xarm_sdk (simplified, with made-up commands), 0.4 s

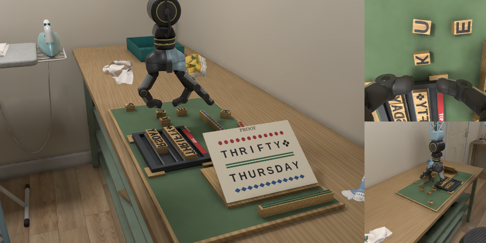R 411 366 83, 3 0 -100, 98 21 3, 30, tips 0 -28 158, 30 125 157, 0 25 160, -30 125 157. Camera 452 -630 484, 0 91 -41, 100 0 1
arm.set_servo_cartesian([411.3, 365.9, 82.6, 178.5, 0.2, 102.2])
arm.set_gripper_position(166)
arm.move_thumb(0.0, -27.8, 158.1)
arm.move_index(30.3, 124.6, 156.8)
arm.move_middle(0.0, 25.1, 159.9)
arm.move_ring(-30.3, 124.6, 156.8)

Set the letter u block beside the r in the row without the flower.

arm.set_servo_cartesian([402.6, 394.9, 74.6, 178.6, 0.3, 100.9])
arm.set_gripper_position(164)
arm.move_thumb(0.0, -27.5, 158.0)
arm.move_index(30.3, 124.7, 156.7)
arm.move_middle(0.0, 25.5, 159.8)
arm.move_ring(-30.3, 125.2, 157.2)
